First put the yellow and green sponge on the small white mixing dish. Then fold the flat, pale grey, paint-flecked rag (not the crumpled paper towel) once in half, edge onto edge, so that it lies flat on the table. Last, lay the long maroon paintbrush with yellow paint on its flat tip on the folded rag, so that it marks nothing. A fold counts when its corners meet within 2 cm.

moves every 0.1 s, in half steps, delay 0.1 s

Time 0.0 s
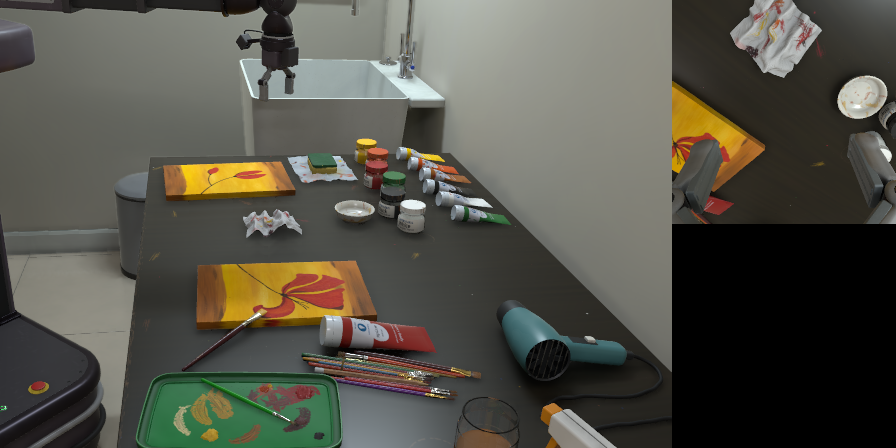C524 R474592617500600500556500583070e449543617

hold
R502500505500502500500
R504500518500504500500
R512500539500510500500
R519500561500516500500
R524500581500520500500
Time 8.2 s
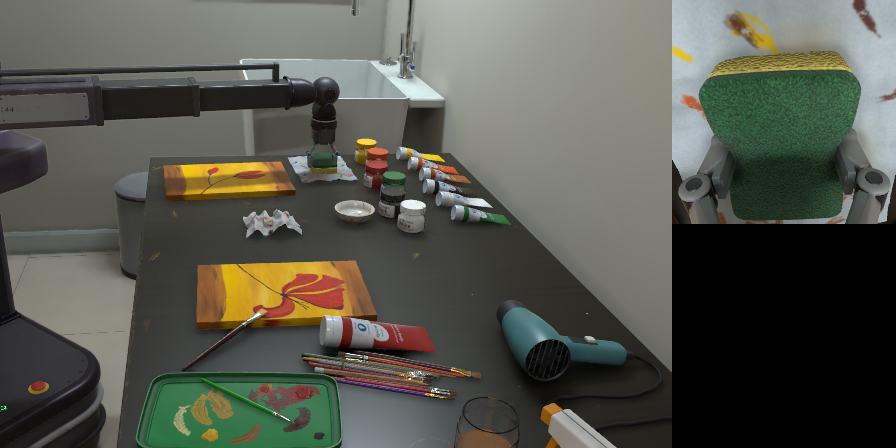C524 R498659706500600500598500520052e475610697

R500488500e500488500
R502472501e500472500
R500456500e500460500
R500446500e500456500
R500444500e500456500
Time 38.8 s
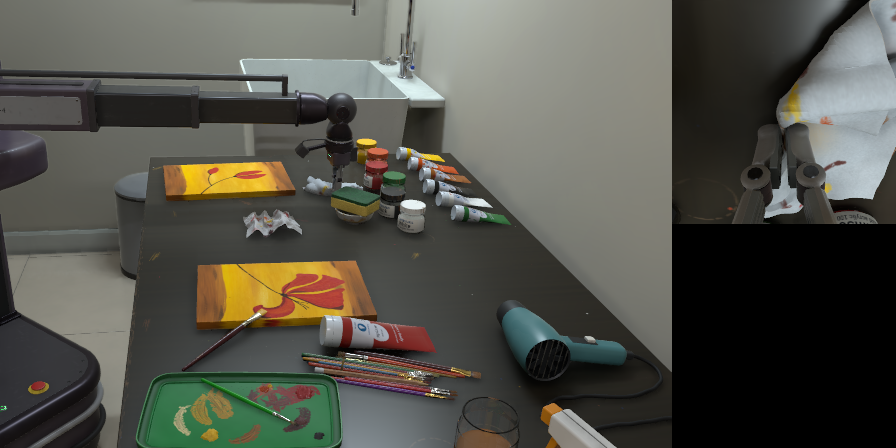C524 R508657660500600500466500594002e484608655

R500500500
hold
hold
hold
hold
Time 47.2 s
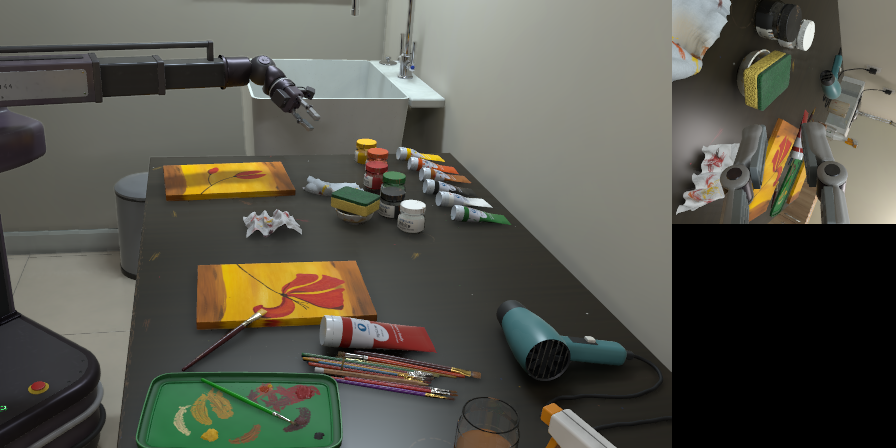C524 R491622674567547442546413483021e436599692

R500554500e503544499
R500558500e504544497
R501556498e503544499
R501552498e503544499
R500550500e502544501
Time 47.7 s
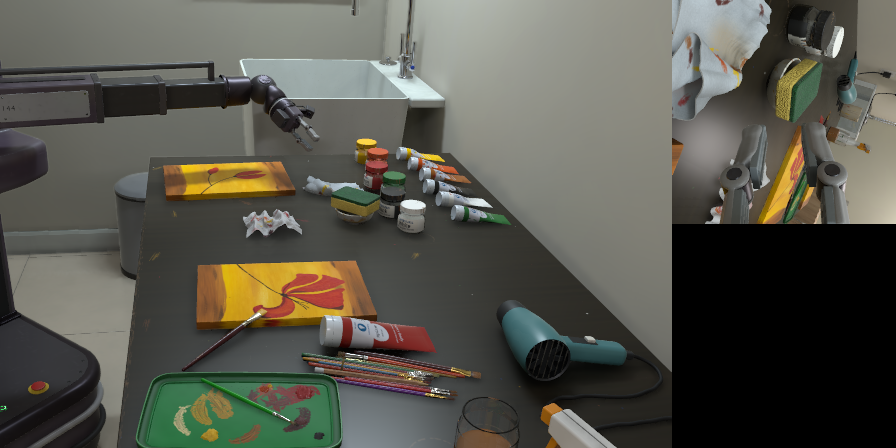C524 R491636674566549443547414481021e436612691

R500550500e502544501
R500550500e500544500
R500546500e500544500
R500540500e499544502
R500526500e499530502
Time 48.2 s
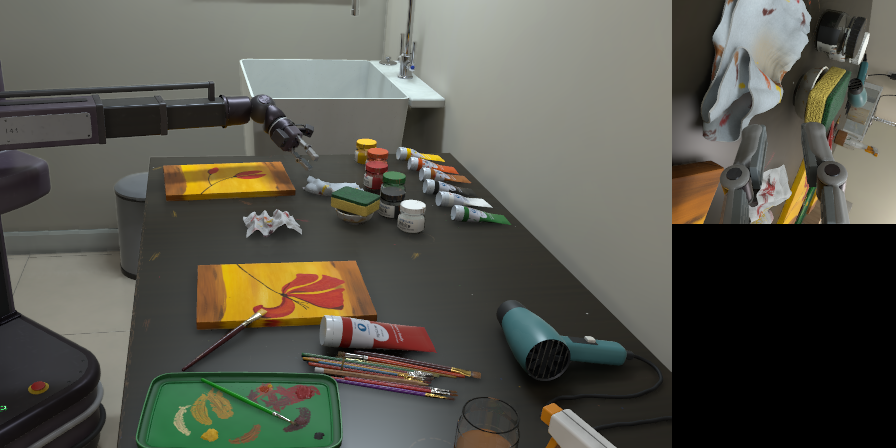C524 R491648674567547442546413482021e436625692

hold
hold
R501500498
R504502497501500503500
R507506495503500504500
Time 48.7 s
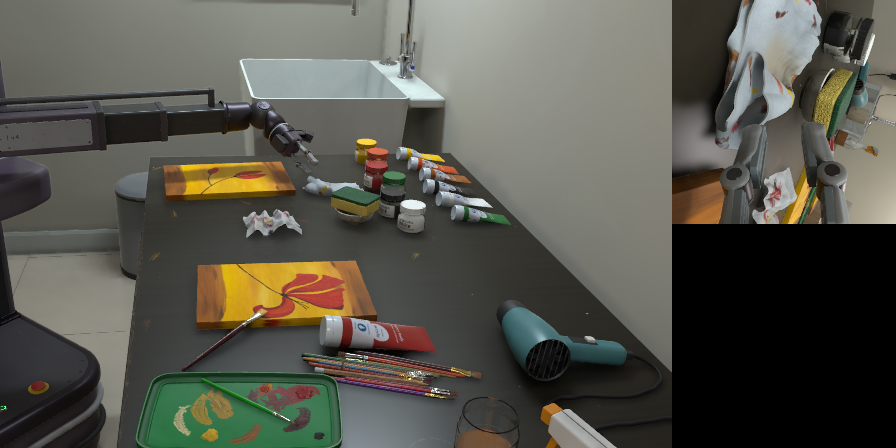C524 R491649674567547442546413483021e436626692

R508508493504502504500
R510510489504502504500
R512512490505500507500
R514512489505500507500
R514512489505500507500
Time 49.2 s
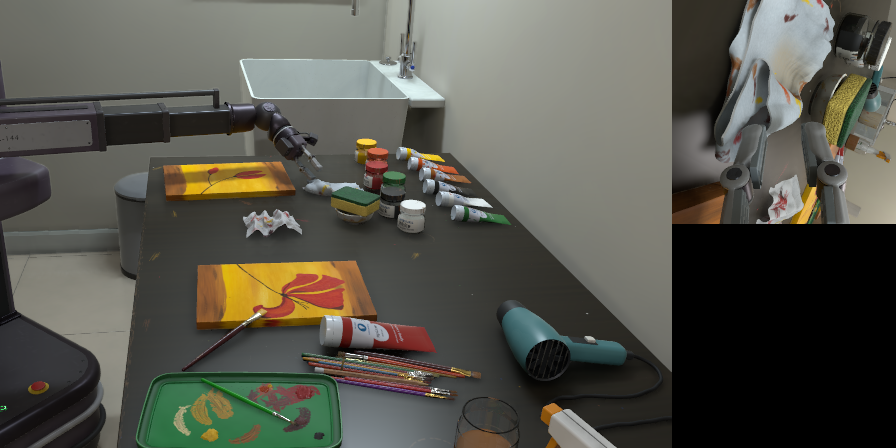C524 R494652672564553444551416478021e441626689

R512510490505500507500
R509508491504500504500
R505506494503500504500
R504506497
hold
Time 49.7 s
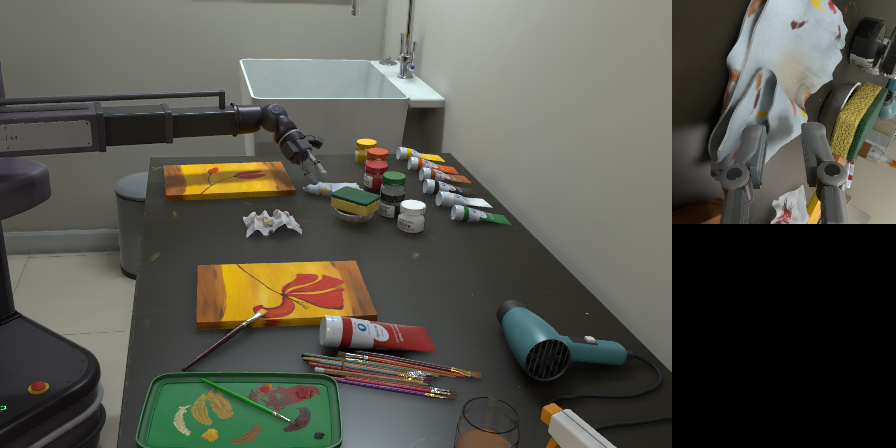C524 R497654670561558446554420476021e444626687

R501500498
hold
hold
R499498502501502498500
R498498504502502496500
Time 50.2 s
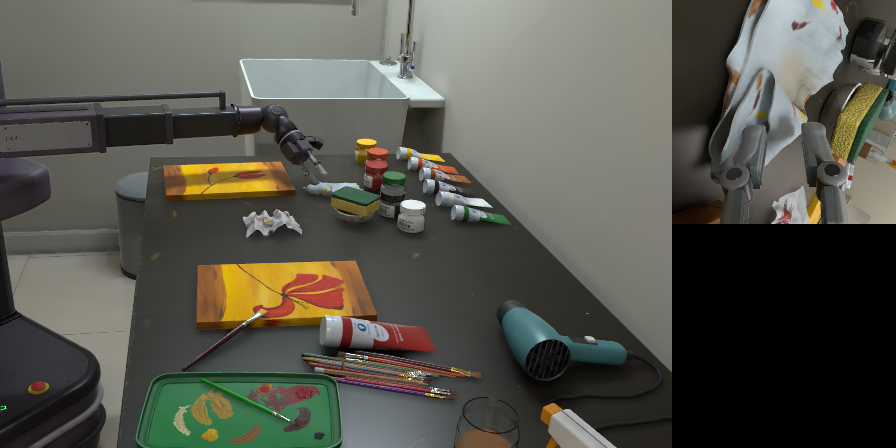C524 R497654670561557446553419475021e444626687

R495496506503502495500
R492492507504504493500
R491490509503506490500
R494492508503506490508
R495496506502504492500
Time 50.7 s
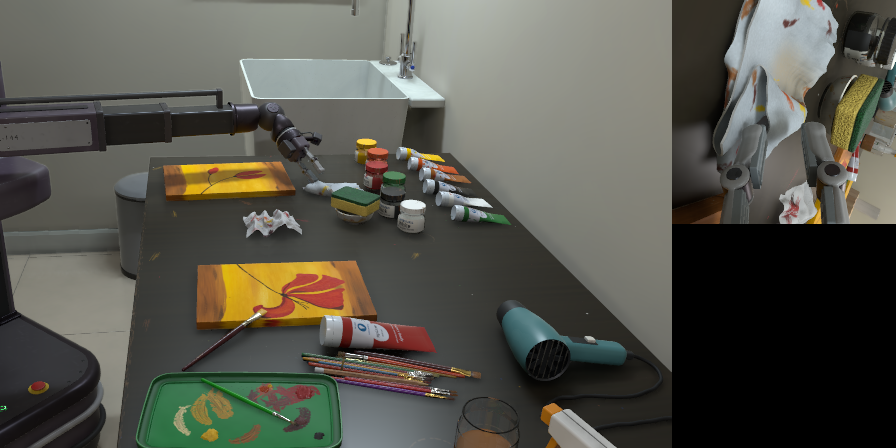C524 R495652672563554445547416471021e441626689

R496498504501502494500
hold
R500498500
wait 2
R502500501502502501500
R504502502
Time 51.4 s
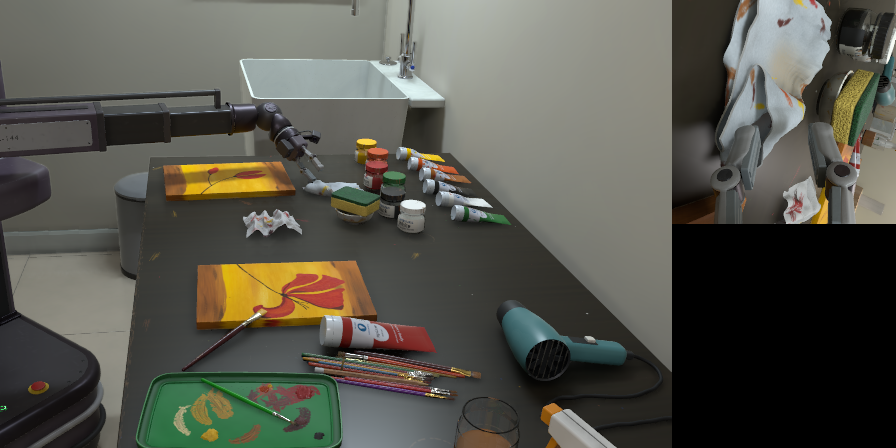C524 R494652672564553444544415470029e441626689

R504504502504502502500
R506508501504502502500
R508508497504500502500
R509508496504500504500
R508506493
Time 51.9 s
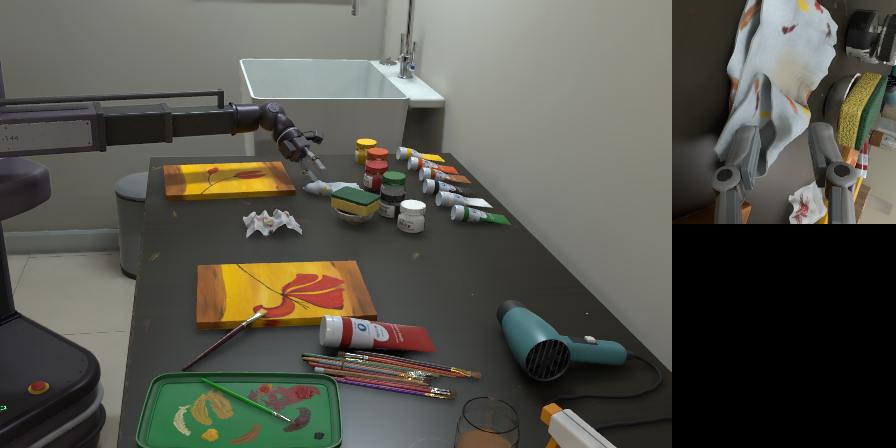C524 R496653672562556445545417467029e443626689

R506504492501500503500
R504504493502500501500
R502500496502500501500
R501500498
hold
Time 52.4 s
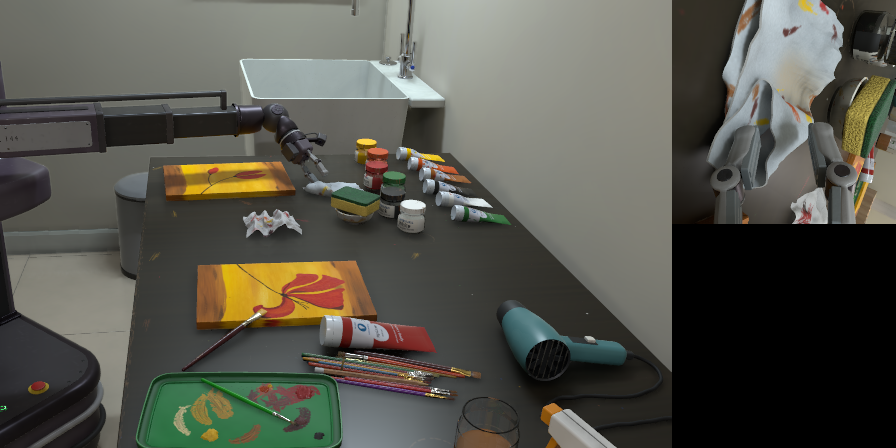C524 R497654671561558446547418466029e444626687

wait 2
R501500498
R504500497
R504500496
R504500496
R503500495
